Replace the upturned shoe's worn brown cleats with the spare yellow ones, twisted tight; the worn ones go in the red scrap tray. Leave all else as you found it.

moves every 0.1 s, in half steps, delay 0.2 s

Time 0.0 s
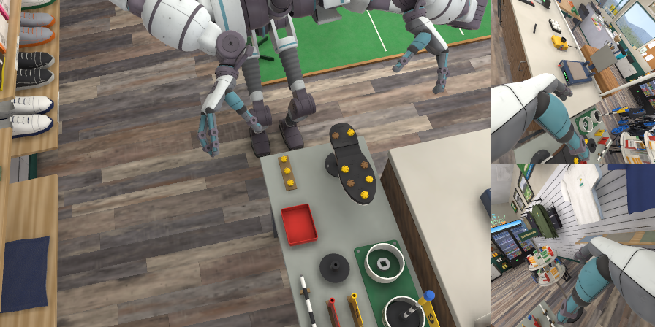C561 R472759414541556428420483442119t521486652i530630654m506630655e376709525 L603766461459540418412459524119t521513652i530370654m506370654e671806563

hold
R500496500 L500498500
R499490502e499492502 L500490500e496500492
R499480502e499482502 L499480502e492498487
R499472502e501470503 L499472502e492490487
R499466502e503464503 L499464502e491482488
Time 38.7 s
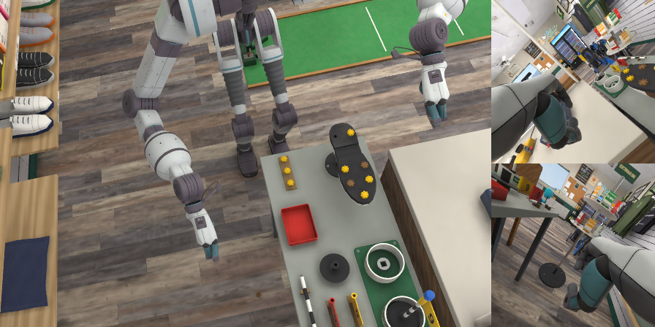C561 R439885375508594467523466409020t524530633i525586635m509554593e369854515 L618799446519592467500534594013t524465633i526418635m509446593e651747595

R501546498e504546501 Le499528502
R500544500e505546504 L500500500e497528501
R500542500e503544503 Le497530501
R501538498e502542501 Le500532500
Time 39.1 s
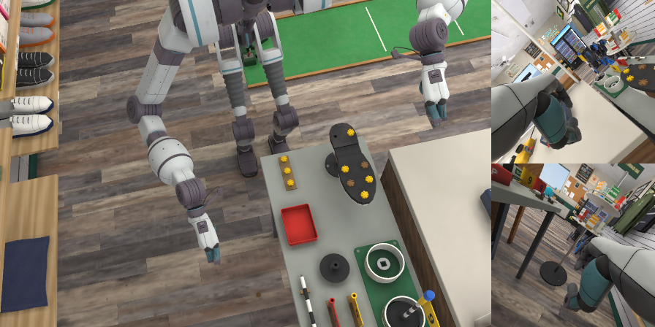C561 R439895375508594467523466409020t524530633i525586635m509554593e370864515 L618799446519592467500534594013t524465633i526418635m509446593e651753596

R501538498e504542501 Le498530499
R500542500e503542503 Le498530499
R500544500e503542503 Le498532499
R500542500e503542503 L500500500e499532497
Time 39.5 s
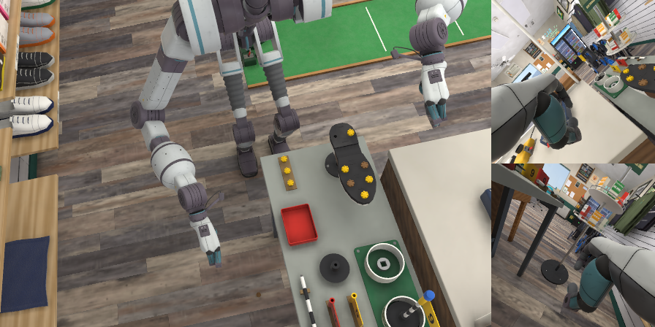C561 R439904375508594467523466409020t524530633i525586635m509554593e371873515 L618799446519592467500534594013t524465633i526418635m509446593e651760596

R500540500e503542503 Le499532497
R500540500e501542503 Le499534496
R500542500e502542501 Le499536496
R501542498e504542501 Le500536494
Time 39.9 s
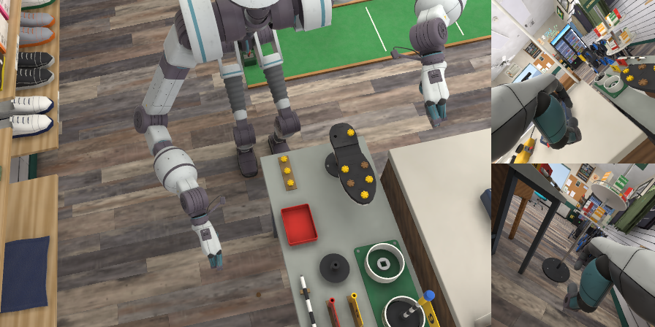C561 R439913375508594467523466409020t524530633i525586635m509554593e371882516 L618799446519592467500534594013t524465633i526418635m509446593e650767595

R501540498e504540501 Le502536494
R500540500e501540503 Le502536494
R500540500e501542503 L500502500e501538492
R500538500e501542503 Le502540490
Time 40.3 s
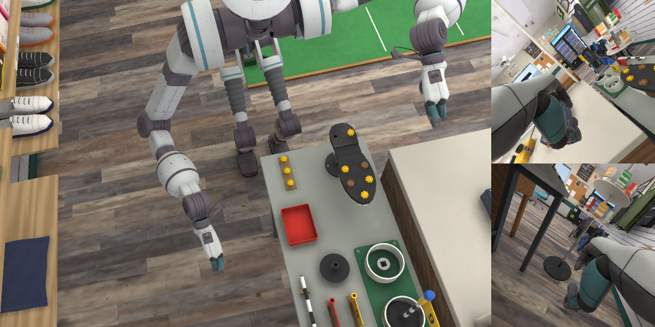C561 R439922375508594467523466409020t524530633i525586635m509554593e372891516 L618799446519592467500534594013t524465633i526418635m509446593e651774594

R500534500e499540502 Le504540489
R500532500e499540502 L500500500e504542489
R500532500e500540500 Le505544487
R500530500e500538500 Le505540485
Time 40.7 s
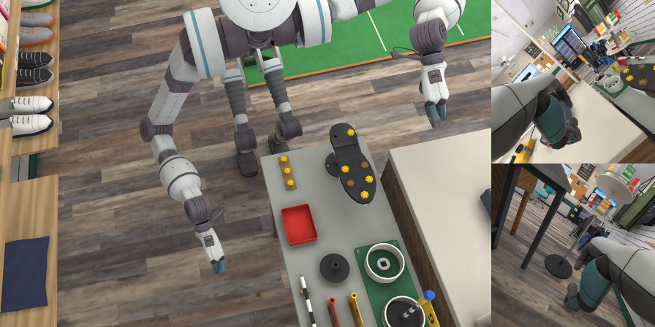C561 R439930375508594467523466409020t524530633i525586635m509554593e372900516 L618799446519592467500534594013t524465633i526418635m509446593e651783592

R501528498e500532500 Le505536487
R501524498498500499500e502528501 L500502500e505532487
R500522500e501524503 Le505528487
R499522502e501522503 Le505526487
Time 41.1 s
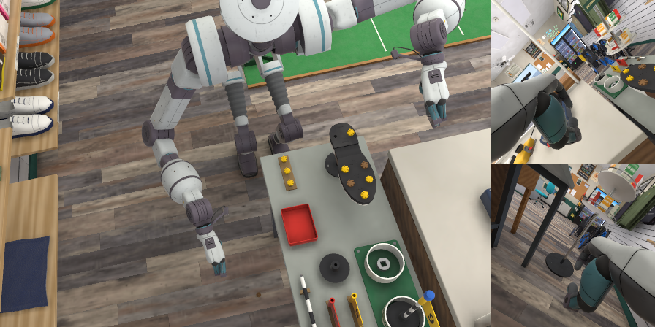C561 R440936375508594467523466409020t524530633i525586635m509554593e372907516 L618799446519592467500534594013t524465633i526418635m509446593e652791589

R498518499e502520501 L500502500e504524489
R500516500e503518499 Le504522489
R500512500e503516499
R500510500e502512501
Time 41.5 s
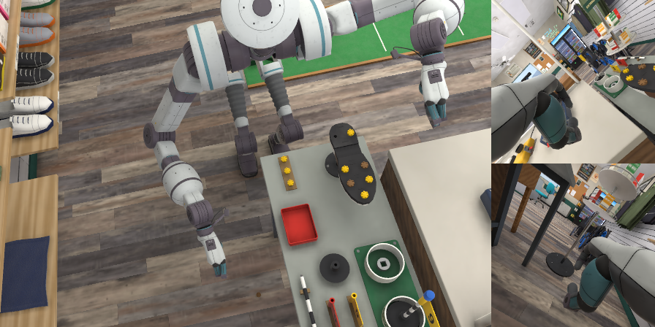C561 R439940375509594466523465409020t524530633i525586635m509554593e373912516 L618799446519592467500534594013t524465633i526418635m509446593e653796587

R500508500e502508501
L500502500
hold
hold
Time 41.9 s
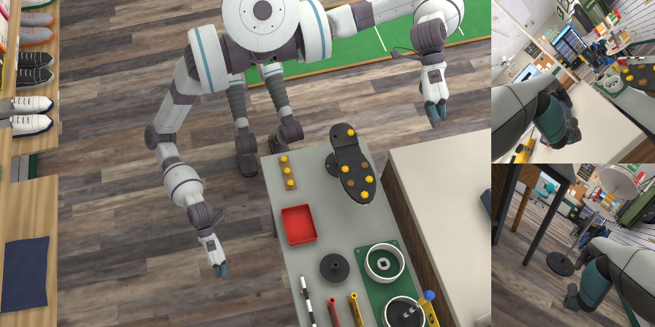C561 R439942375509594466523465409020t524530633i525586635m509554593e373914516 L618799446519592467500534594013t524465633i526418635m509446593e653798586

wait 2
R500504500 L500500500
R500506500
R500508500e506512502 Le503514491
R500510500e506518502
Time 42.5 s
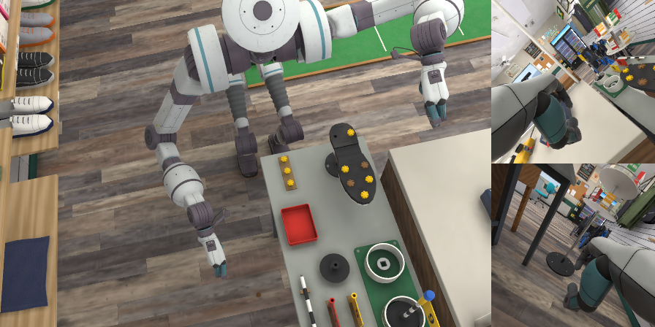C561 R439942375509594466523465409020t524530633i525586635m509554593e373914516 L618799446519592467500534594013t524465633i526418635m509446593e653798586

R500514500e504518501
R500512500e503516499 Le506524483
R500516500e502518501 L500498500e506532479
R500518500e502520501 Le508540473
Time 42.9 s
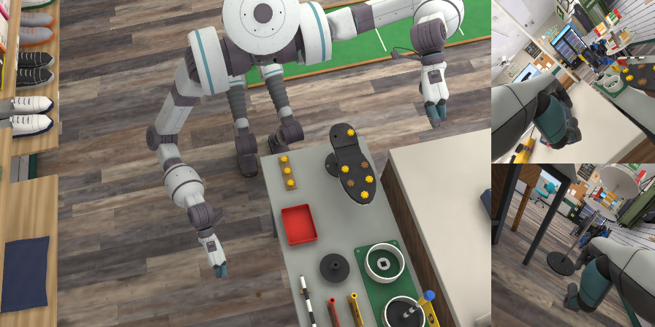C561 R439945375509594467523465409020t524530633i525586635m509554593e374917516 L618799446519592467500534594013t524465633i526418635m509446593e654803583

R500520500e502522501 Le511550464
R500522500e501524498 Le514566450
R500524500e501526498 Le516580433
R500526500e503528499 L502502501e514584426
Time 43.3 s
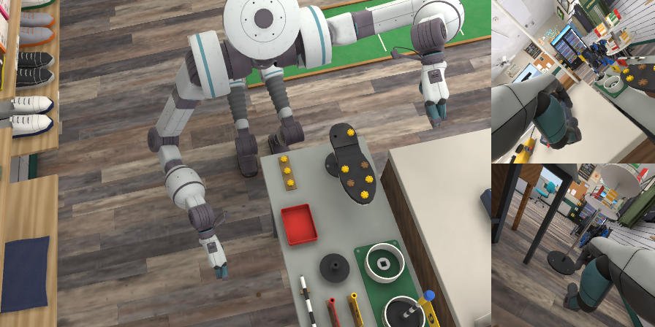C561 R439949375509594466523465409020t524530633i525586635m509554593e374922517 L618799446519592466500534594013t524465633i526418635m509446593e656813576

R500526500e503530499 Le511574429
R500526500e501530498 Le509560435
R500528500e501530498 Le505550438
R500528500e500530500 Le504544442
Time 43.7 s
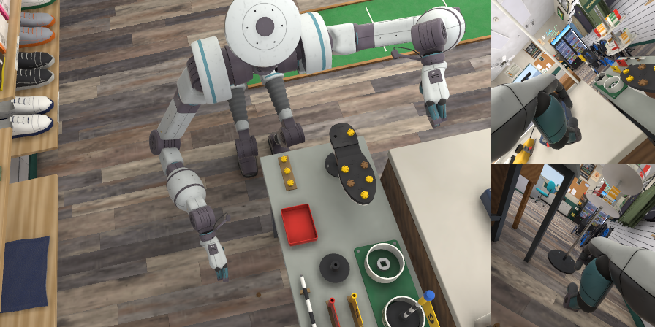C561 R440954375509594467523465409020t524530633i525586635m509554593e374929516 L618799446519592466500534594013t524465633i526418635m509446593e658829563

R500528500e500532500 Le503540444
R500528500e501532498 Le503536446
R498530499e501532498 Le502532448
R498528499e501532498 Le502528452
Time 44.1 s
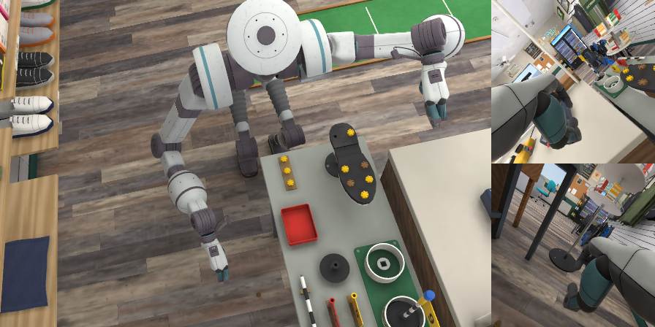C561 R440960375509594466523465409020t524530633i525586635m509554593e374935516 L618799446519592467500534594013t524465633i526418635m509446593e659838551

R500528500e503532499 Le502526454
R500528500e503530499 Le501524456
R500526500e501528498 L500502500e500522460
R500526500e501526498 Le500518464
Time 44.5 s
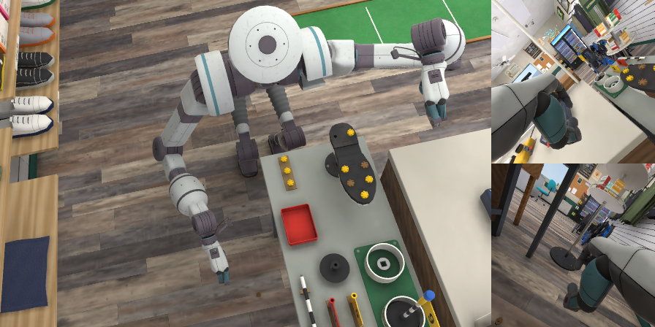C561 R439967375509594467523465409020t524530633i525586635m509554593e375942516 L618799446519592466500534594013t524465633i526418635m509446593e660844542

R500524500e503526499 Le500516466
R500524500e502524501 Le499514468
R500522500e502522501 Le500512470
R500520500e502520501 Le499510474
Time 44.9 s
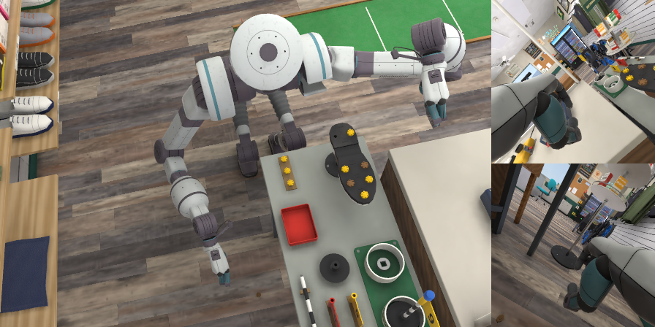C561 R439972375509594466523465409020t524530633i525586635m509554593e375948517 L618799446519592467500534594013t524465633i526418635m509446593e660847534

R500518500e502518501 Le499508478
R500516500e502516501 Le499508480
R500514500e502514501 L500502500
R500512500e502512501
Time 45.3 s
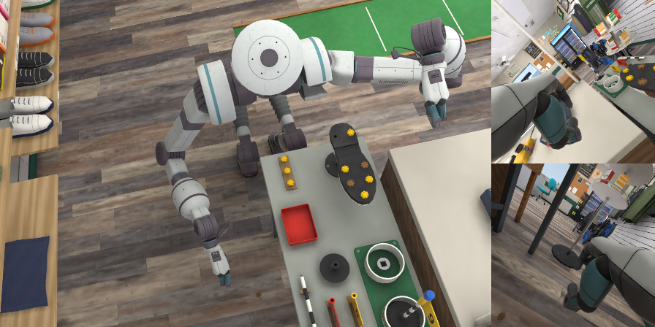C561 R439976375509594466523465409020t524530633i525586635m509554593e375952517 L618799446519592467500534594013t524465633i526418635m509446593e660850530

R500510500e502510501
R500508500e502508501
R500506500e502506501
R500504500e502502501
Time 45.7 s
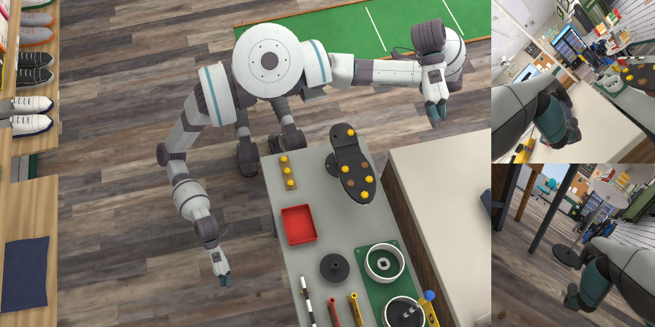C561 R439979375509594466523465409020t524530633i525586635m509554593e376954517 L618799446519592467500534594013t524465633i526418635m509446593e659851527

Re502500501
hold
hold
R506512500
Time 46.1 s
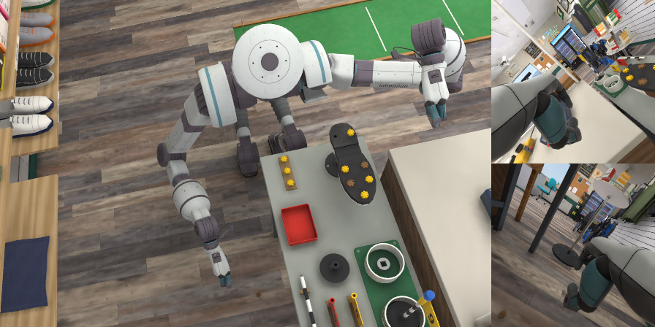C561 R439979375509594466523465409020t524530633i525586635m509554593e376954517 L618799446519592467500534594013t524465633i526418635m509446593e659851527

R513526500
R519544500
R525558501
R535578502
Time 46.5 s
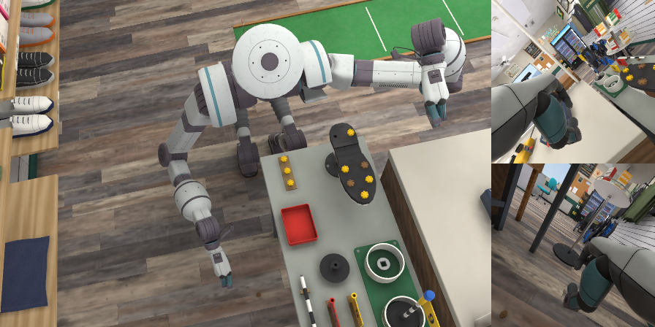C561 R441983375509594466523465409020t524530633i525586635m509554593e379956518 L618799446519592467500534594013t524465633i526418635m509446593e659851527

R542596502
R548608502506502502500
R548612502511502504500
R546610502516500504500
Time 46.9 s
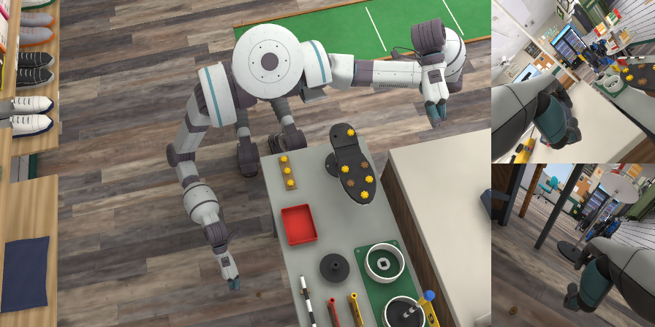C561 R449999375508594467523466409020t524530633i525586635m509554593e391962520 L618799446519592467500534594013t524465633i526418635m509446593e659851527

R542608500519500505500
R541608498523500506500
R540608500523500506500
R534602500521500506500
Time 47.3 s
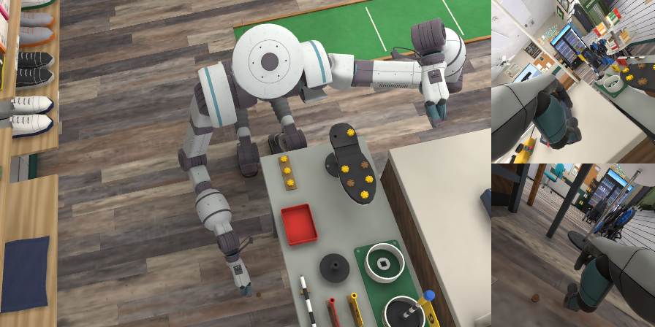C561 R459999376505598480524479405020t524530633i525586635m509554593e403966513 L618799446519592467500534594013t524465633i526418635m509446593e659851527

R528594499516500504500
R520576499510500502500
R512562502506500502500
R506542500
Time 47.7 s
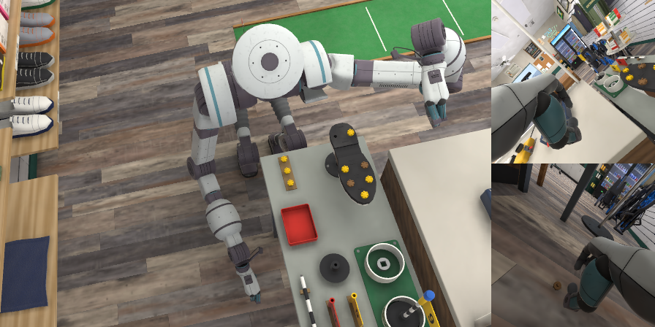C561 R465999376502600494524494403020t524530633i525586635m509554593e412968505 L618799446519592467500534594013t524465633i526418635m509446593e659851527

R504528501502500501500
R500514500
hold
R500500500
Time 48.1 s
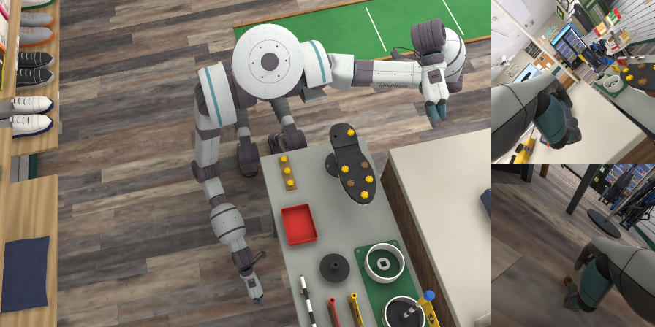C561 R467999376501600497524496403020t524530633i525586635m509554593e415968503 L618799446519592467500534594013t524465633i526418635m509446593e659851527

hold
R500502500
R503510499
R507520498
R507528498
R504528499
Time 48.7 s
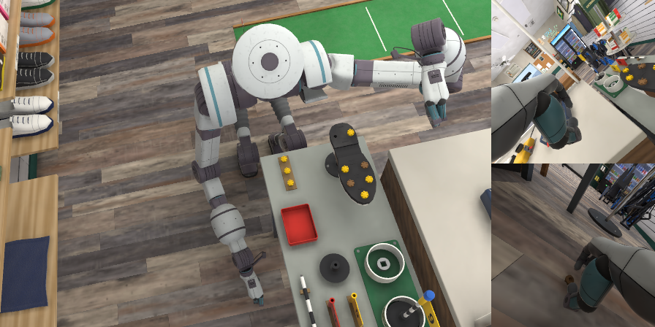C561 R467999376501600496524496403020t524530633i525586635m509554593e416969502 L618799446519592467500534594013t524465633i526418635m509446593e659851527

R502524501
R502516501
R502510501
Rt500500501
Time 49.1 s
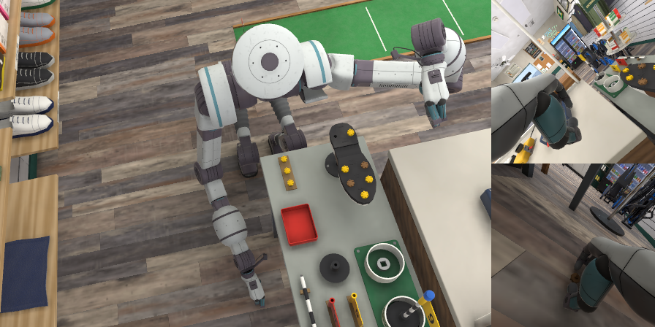C561 R468999376501600496524496403020t524530632i525586635m509554593e418969501 L618799446519592467500534594013t524465633i526418635m509446593e659851527

Ri500501501
R499508502
Rt500501501i500499501
R499504502t500503500i500497500m500500499
R499498502t501510498i502491497m500500496e491500501
Rt502517495i503485494
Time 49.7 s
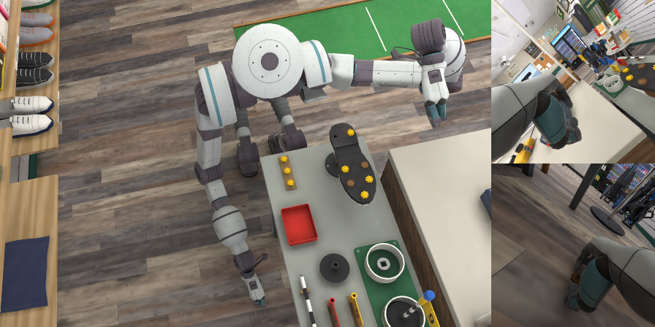C561 R468999376501600497524496403019t524530633i525585635m509554593e418969501 L618799446519592467500534594013t524465633i526418635m509446593e659851527

Ri502488495m500500496
Rt499494502i498506503m500500503
R500500500t499492502i498508503
Rt499491502i498509503
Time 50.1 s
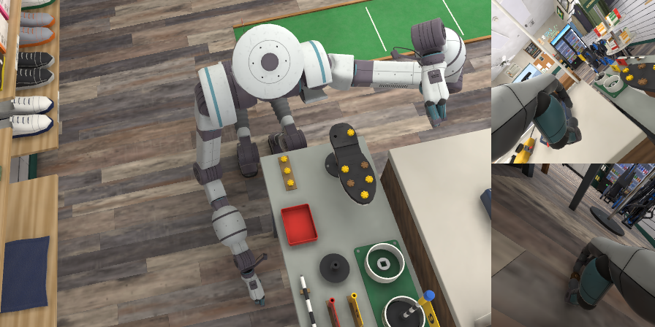C561 R468999376501600496524496403008t525538632i527578633m509554589e417969501 L618799446519592467500534594013t524465633i526418635m509446593e659851527

Rt499500501i500498501
Rt500504500i501495500
Rt500505499i501494499
Rt501504499i501494499
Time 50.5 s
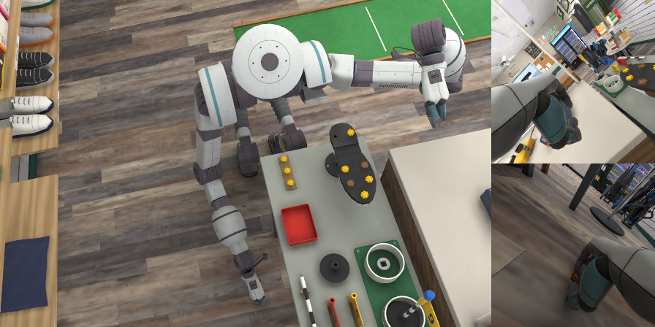C561 R468999376501600496524496403014t524533634i526582636m509554593e417969501 L618799446519592467500534594013t524465633i526418635m509446593e659851527

Rt500502500i500495500
Ri500495500
Rt500497500i500500499
Rt500500499i500499499m500500499
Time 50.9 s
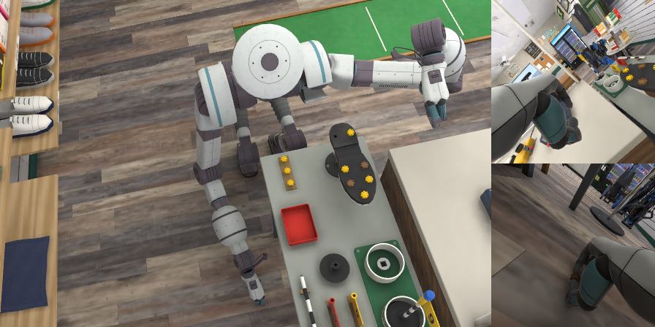C561 R468999376501600496524496403008t524536633i526576636m509554593e417969501 L618799446519592467500534594013t524465633i526418635m509446593e659851527

Rt501503498i501497498m500499496
Rt501505498i501495498
Rt500505499i501495499m500500496
R500496500m500500496
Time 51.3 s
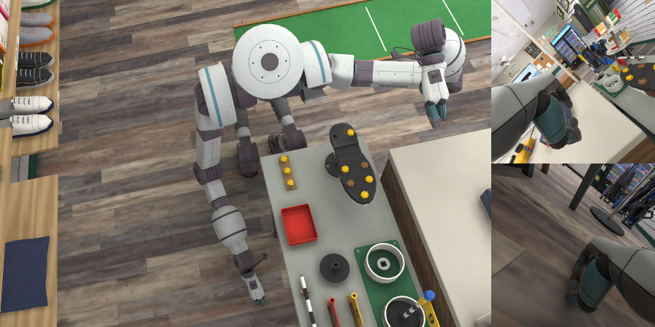C561 R468999376501600496524496403007t525537632i527575634m509554589e417969501 L618799446519592467500534594013t524465633i526418635m509446593e659851527

R500492500t500502500i500497499m500500496
R500486500m500500496
R500482500m500500497
R500478500m500501498
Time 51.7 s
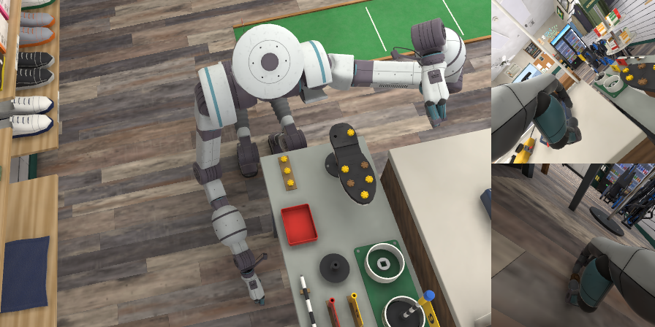C561 R468999376501600496524496403007t524537633i527575635m509554584e416969501 L618799446519592467500534594013t524465633i526418635m509446593e659851527

R500478500
R501480498
R501484498
hold
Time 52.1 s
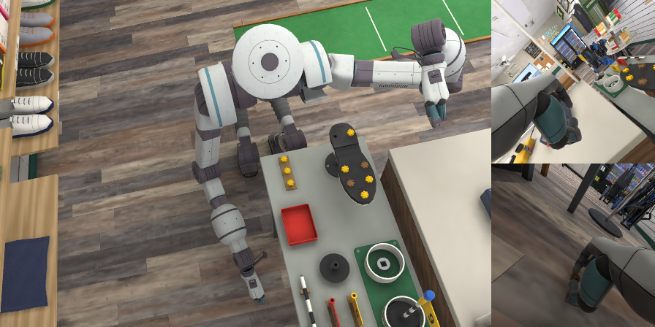C561 R468999376501600496524496403008t524537633i527575635m509555582e415969502 L618799446519592467500534594013t524465633i526418635m509446593e659851527

hold
hold
hold
R500488500
R500472500
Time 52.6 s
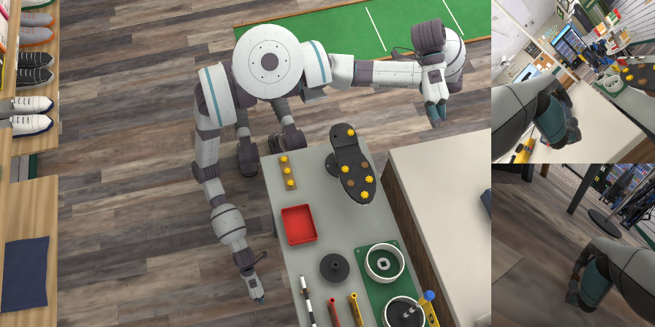C561 R468999376501600496524496403008t524537633i527575635m509555582e414969503 L618799446519592467500534594013t524465633i526418635m509446593e659851527

R497454501
R496440501498500499500
R492420499496500499500
R487404500494500498500t500503499m500500499
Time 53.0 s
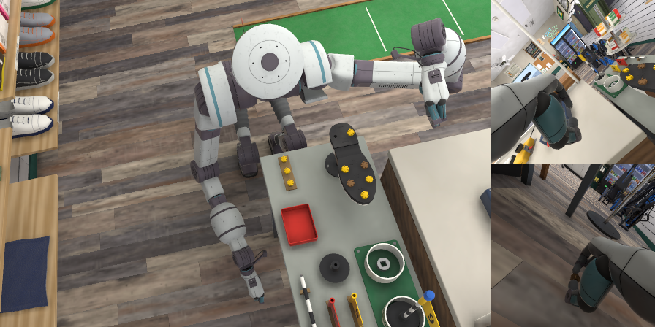C561 R467999376501600496524496403008t524537633i527575635m509555582e412968505 L618799446519592467500534594013t524465633i526418635m509446593e659851527

R483390500490500498500i501496498m500500498
R480386503486500497500t500504499m500501498
R478382501485500495500t500505498i501495497m500501498
R478384503483500494500i501494497
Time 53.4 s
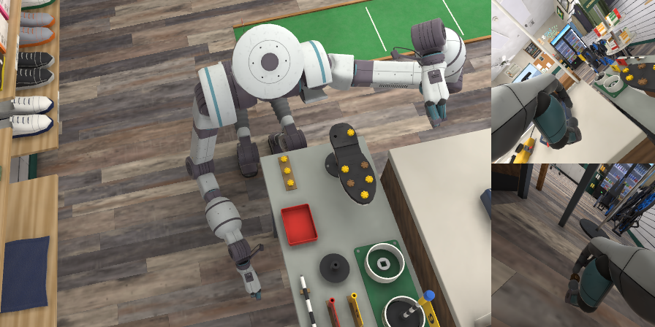C561 R465999376502599489524489404008t524537633i527575635m509555581e405967510 L618799446519592467500534594013t524465633i526418635m509446593e659851527

R478384503482500496500m500500499
R476388502482500496500t501507498i501493497m500500499
R477392500484500496500
R478400501486500497500e463486502
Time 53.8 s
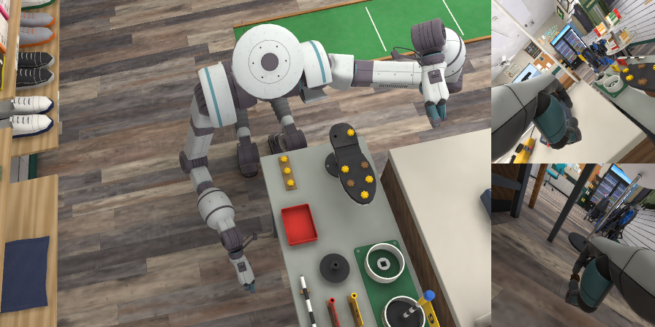C561 R460999376506597476523476406008t524537633i527575635m509556579e397965515 L618799446519592467500534594013t524465633i526418635m509446593e659851527

R481414500e466486494
R485434499496500499500
R490452498
R492468499t501504499i501495498
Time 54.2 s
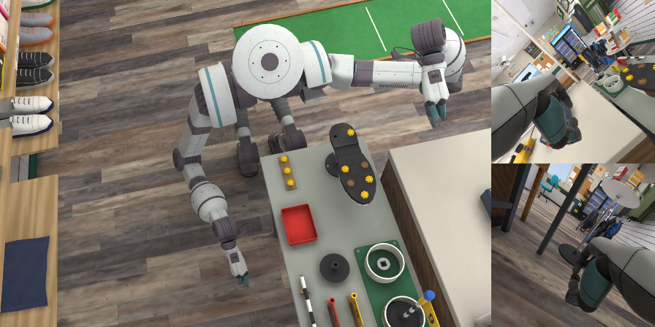C561 R456980376508595469523468408008t524537633i527575635m509556579e391962515 L618799446519592467500534594013t524465633i526418635m509446593e659851527

R496482499t500503499i500496499m500500501
Rm500499502
R500500500i501496498m500499503
hold
